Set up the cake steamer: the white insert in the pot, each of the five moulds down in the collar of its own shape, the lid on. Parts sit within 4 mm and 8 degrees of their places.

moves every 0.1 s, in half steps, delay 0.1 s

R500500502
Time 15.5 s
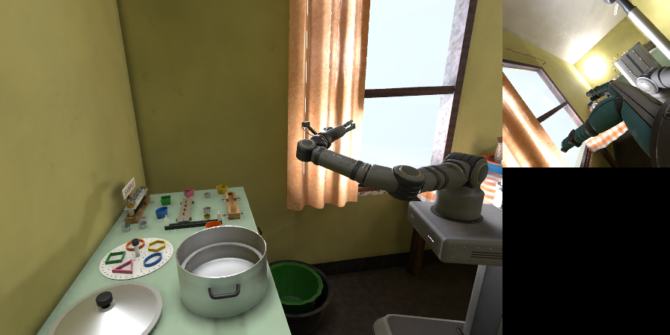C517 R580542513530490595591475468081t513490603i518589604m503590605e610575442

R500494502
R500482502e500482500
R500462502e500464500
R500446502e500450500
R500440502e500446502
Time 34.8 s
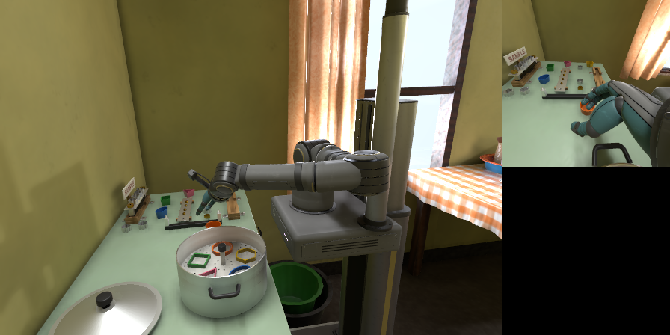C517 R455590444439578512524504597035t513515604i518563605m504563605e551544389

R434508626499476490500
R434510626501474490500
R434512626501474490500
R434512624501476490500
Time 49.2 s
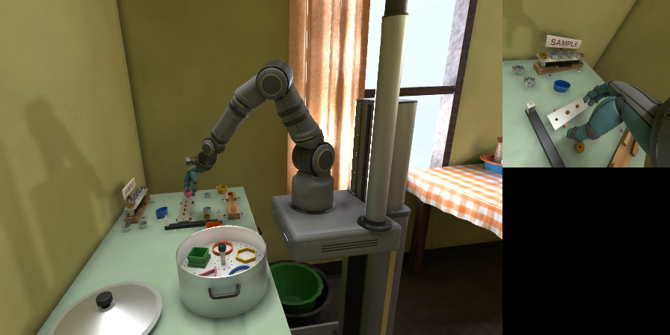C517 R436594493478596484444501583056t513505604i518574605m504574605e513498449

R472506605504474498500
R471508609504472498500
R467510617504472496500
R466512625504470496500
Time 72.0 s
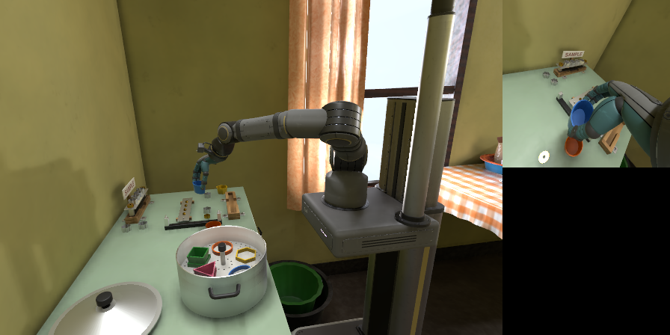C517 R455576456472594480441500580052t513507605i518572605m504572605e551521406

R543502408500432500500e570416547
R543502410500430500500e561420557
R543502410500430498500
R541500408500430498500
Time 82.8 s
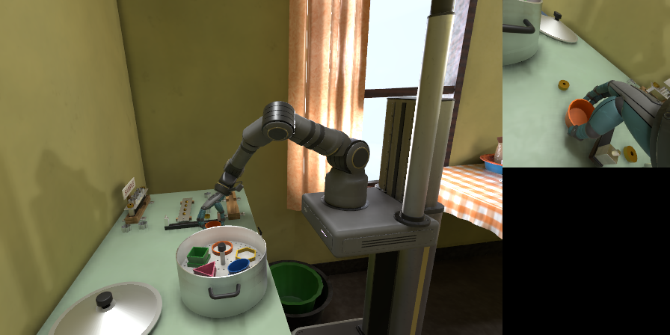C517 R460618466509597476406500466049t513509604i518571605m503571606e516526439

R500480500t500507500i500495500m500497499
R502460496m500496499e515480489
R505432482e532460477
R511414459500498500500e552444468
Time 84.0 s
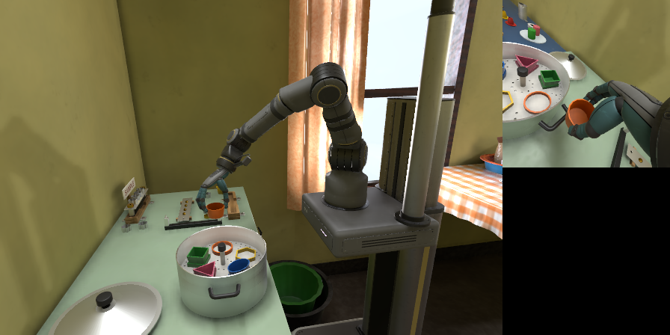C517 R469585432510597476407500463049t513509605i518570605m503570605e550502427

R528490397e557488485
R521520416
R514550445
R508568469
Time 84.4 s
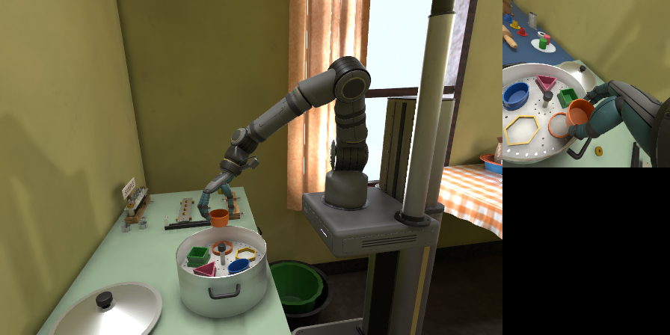C517 R474587416510597476408500462049t513509605i518570605m503570605e557501424

R503566488
R502552496
R500530500
hold
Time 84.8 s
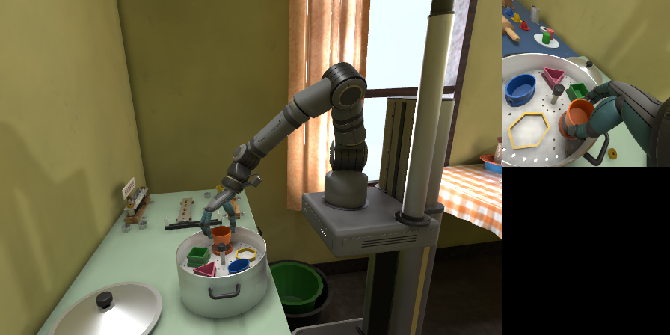C517 R474596414510597476408500462049t513509605i518570605m503570605e553504421

R498504502
hold
hold
hold
R498506502498498498500
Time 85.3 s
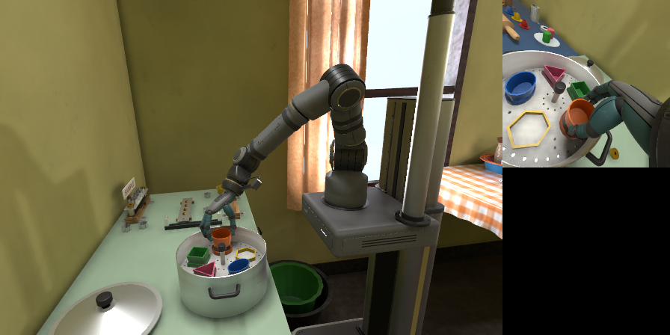C517 R474597414510597476408500462049t513509605i518570605m503570605e552505420

R498514504
R496520504
R498520502498500500500
R500520500
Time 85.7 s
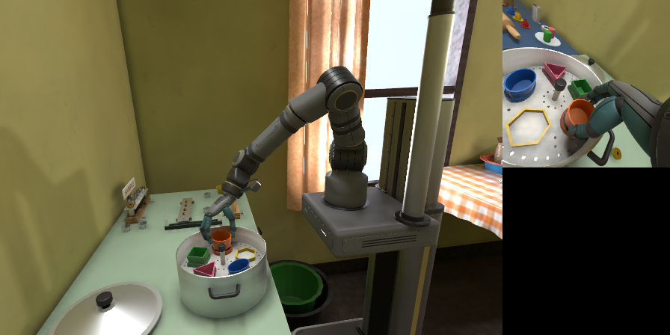C517 R474600414511596475408500461049t513509605i518570605m503570605e550507419

R500516502
R498512502
R498506502
Re499506492
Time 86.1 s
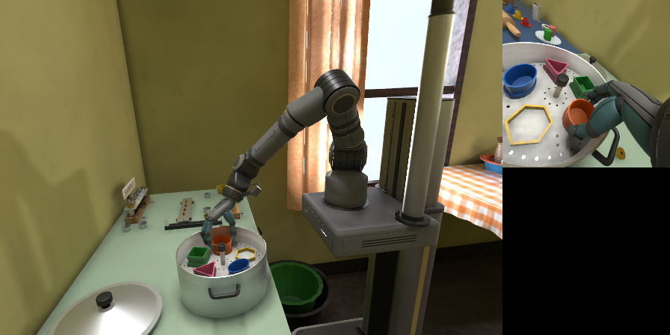C517 R474602414511596475408500461048t513509605i518570605m503570605e548508419

R500502502
hold
R500502500
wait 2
Rt500504500i500498500m500499500
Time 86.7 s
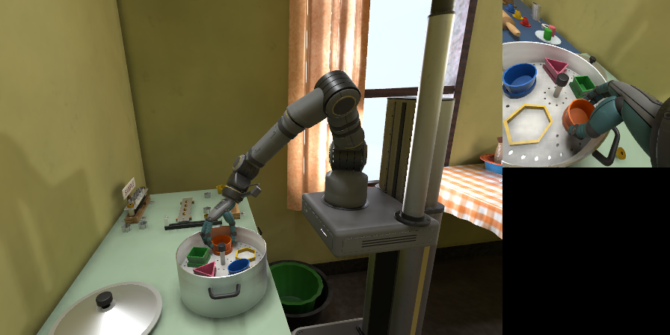C517 R474603414511596475408500461049t513509605i518571605m503571605e549509418

Rt500501500i500501500m500500501
Rt500499500m500501500
Rt500498500i500502500m500502500
Rt500497500i500502500m500502499
Rt500497500i500503500m500503500
Rt500492500i500508500m500508500
hold
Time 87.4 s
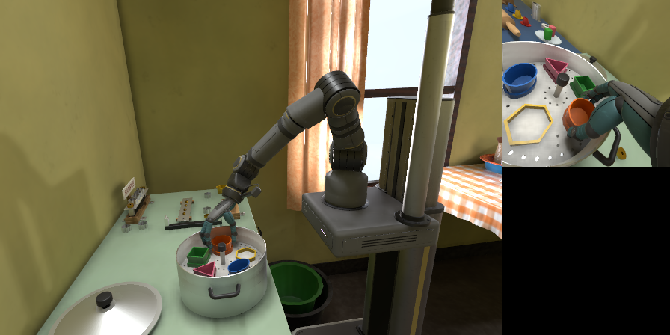C517 R474603414511596475408500461059t513504605i518576606m503576605e548509418

hold
hold
R498492502t500499500
R498480502
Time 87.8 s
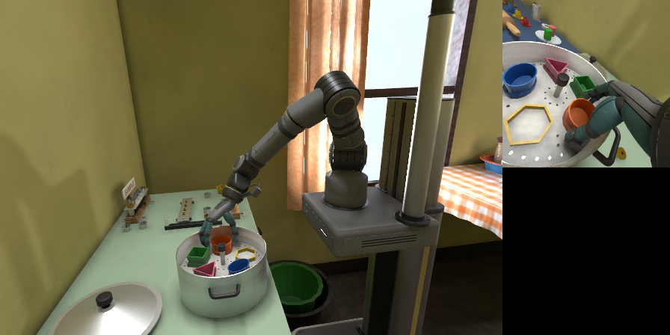C517 R474603414511596475408500461068t513499605i518580605m503580605e549508418

R498460504500502500500
R499442508500504500500
R498434528500508500500
R496438554500512500500e527468536
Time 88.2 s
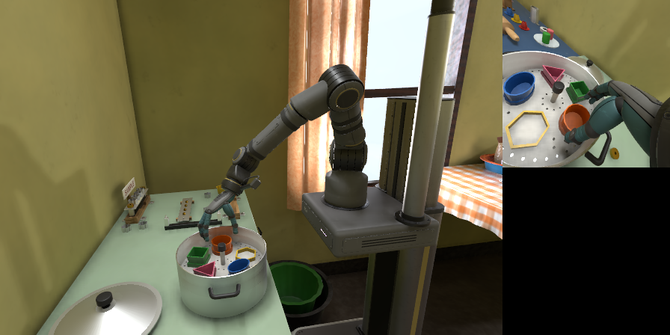C517 R474594415510596475407500463069t513499605i518580605m503580605e553503422

R495450585500518500500e515476535
R491464609500524500500e501484532
R490478625500526500500e486488529
R488488631500528498500e476496524
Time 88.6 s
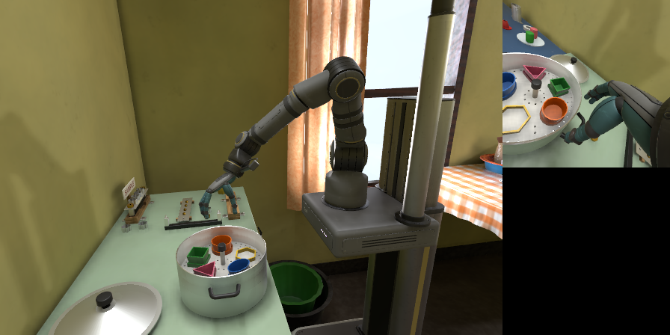C517 R472587433506596474403500475069t513499605i518580605m503580605e554500428

R491494633500530498500e468500523
R489498633502532500500e462506521
R491502633502532500500e455508520
R490506631502534500500e447514520
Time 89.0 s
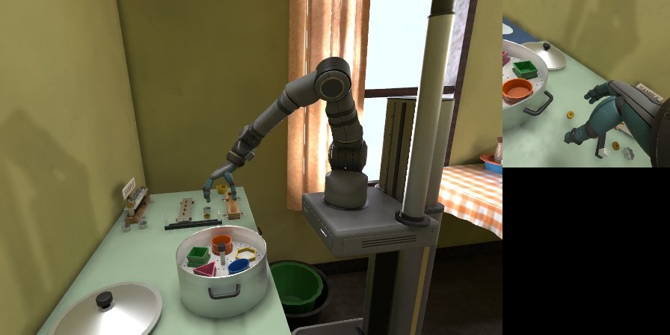C517 R471586456502596473400500494069t513499605i518580605m503580605e547500432

R490510631500534500500e444518525
R489510633502534500500e440522529
R488512631502534500500e438526533
R488512631502536500500e439530535
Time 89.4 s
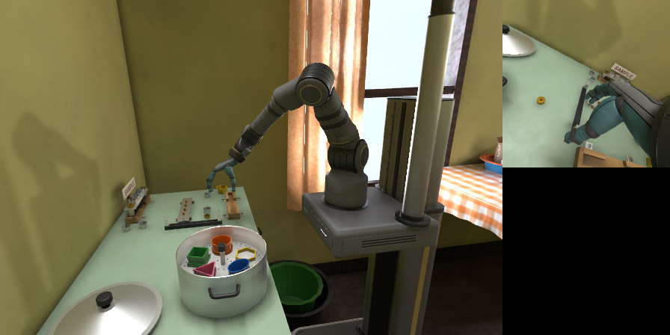C517 R468588479496596473401500515069t513499605i518580605m503580605e537504437

R490514631500536500500e439534541
R490514631500536500500e442536547
R490516631502536500500e444538551
R490516631502536500500e446540554
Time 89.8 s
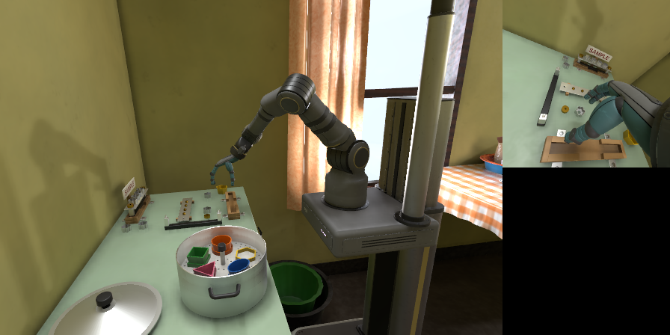C517 R466590503491596475407501536069t513499605i518580605m503580605e526510445

R490516631502534502500e451544560
R490516629502534502500e455548564
R488518629502532500500e459552567
R488520629502532500500e466554573
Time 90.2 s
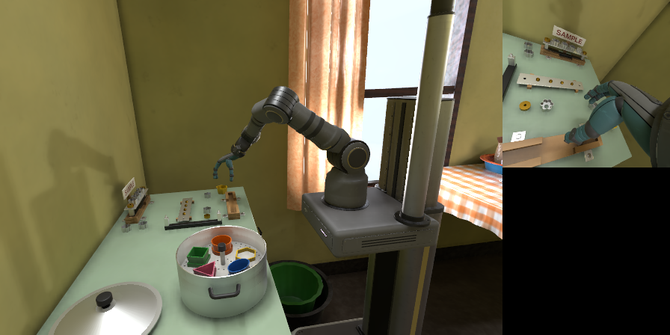C517 R464593526486596478416501554069t513499605i518580605m503580605e517518456

R486522630502530500500e470558579
R486526628502530502500e478560582
R486530624502528502500e485564583
R485538618502526502500e491570585
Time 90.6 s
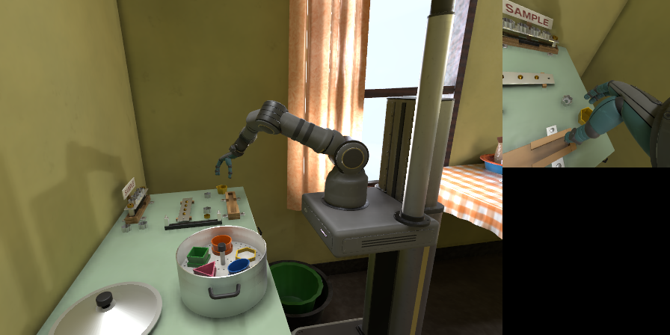C517 R462598549482597481427501569069t513499605i518580605m503580605e513529471

R486540595502522500500
R487542561500516500500
R488534529
hold
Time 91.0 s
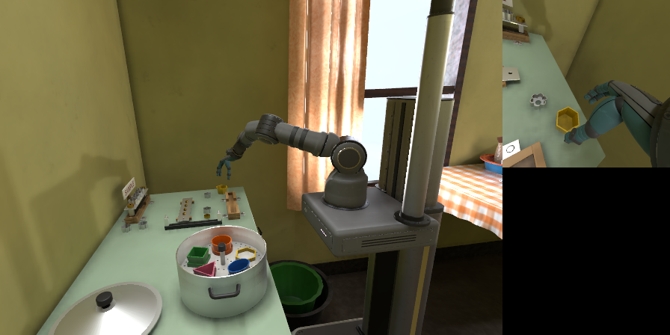C517 R460605562481597482435501576069t513499605i518580605m503580605e513539481

R496506502
R498500500
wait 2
R496514496502498500500t500502500i500498500m500497500
R494530494502496500500i500499500m500499500
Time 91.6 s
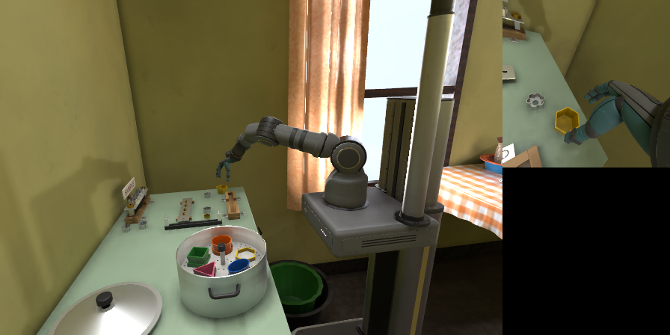C517 R459606563480597483435500576069t513499605i518580605m503580605e513540482

R491544491500494500500t500506500i500496500m500497500
R491550491500494500500t500499500i499500500m500499500
R491544491t500503500i500497500m500497500
R493536493t500499500i500499500m500499500
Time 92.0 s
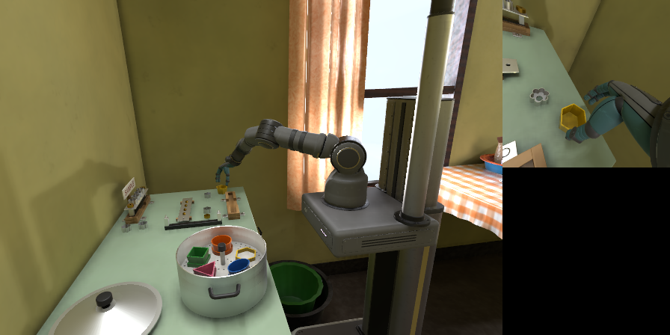C517 R458614561481597482433500574063t513502605i517578606m503578605e512543483

R496522496
Ri500501500
R498504498
hold
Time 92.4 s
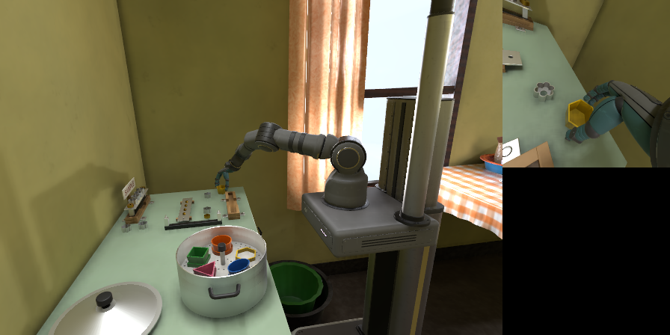C517 R457618561481597483432500574062t513502605i518577606m503577605e512545483

hold
hold
Rt500501500i500498500m500497500
Rt500507500i500492500m500492500
Rt500510500i500489500m500488500
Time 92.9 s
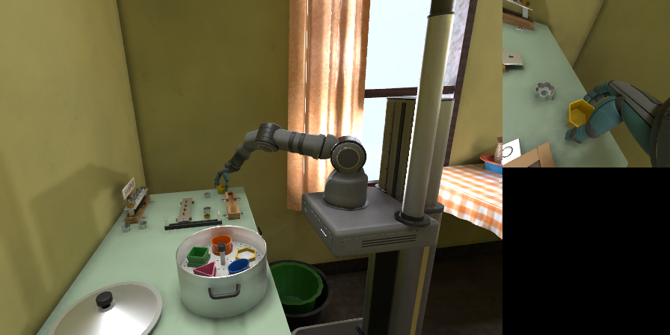C517 R457618560481597483432500574058t513504605i518574606m503573605e512545483

Rt500510500i500490500m500495500
Rt500503500i500496500m500495500
Rt500499500i500499500m500499500
Rt500504499i500497499m500498499
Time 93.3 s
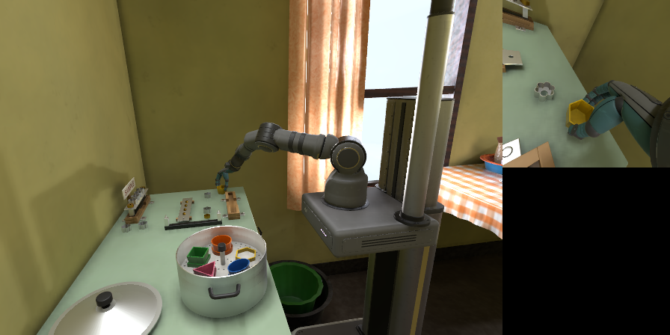C517 R457618560481597483432500574046t513508605i518567606m503567605e512545483

Rt500506499
R500496500t500507500i500496500m500497500
R500478498t500507500m500496500
R502456494i500495500e497480484
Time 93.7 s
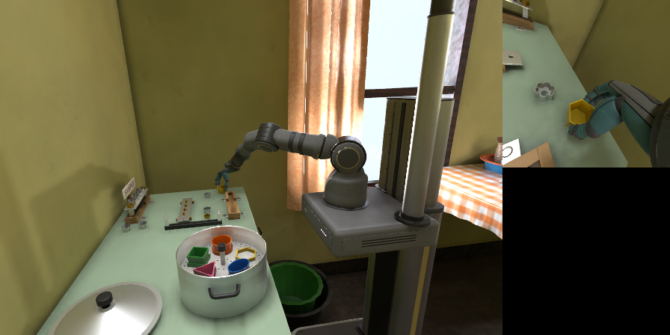C517 R457617560481597483432500574044t513510605i518566605m503566605e512544483

R504432478500502500500
R511416457500504500500
R514414427500506500500
R520422404500506500500
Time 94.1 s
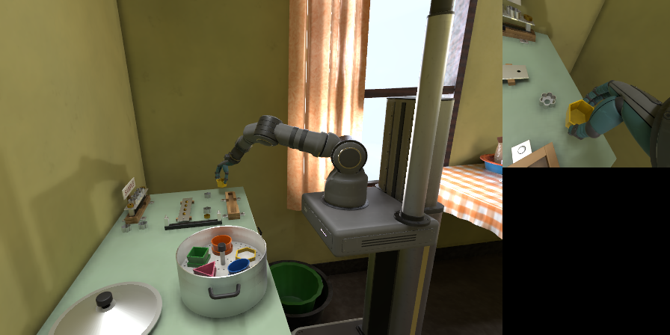C517 R459604554480597483434500575044t513509605i518566605m503566605e512534474

R523436388500506500500e515424388
R526448379e527430385
R526458376498506498500e537436385
R528464373498506498500e549440390
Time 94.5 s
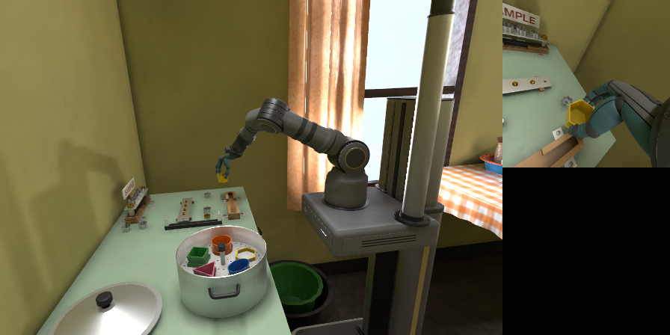C517 R463594534479597484437499577044t513509605i518566605m503566605e516521454

R528470371498506498500e560446393
R528474371500506498500e570454394
R528478371500506498500e578462397
R528480371500508498500e586472399
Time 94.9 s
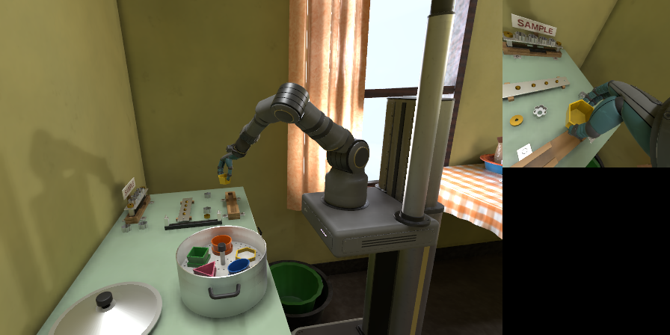C517 R468589511479597485440499580044t513509605i518566605m503566605e527512435

R528482371500508498500e590486400
R528484369500508500500e594504396
R526486370500506500500e596526394
R526486370500506500500e598546394
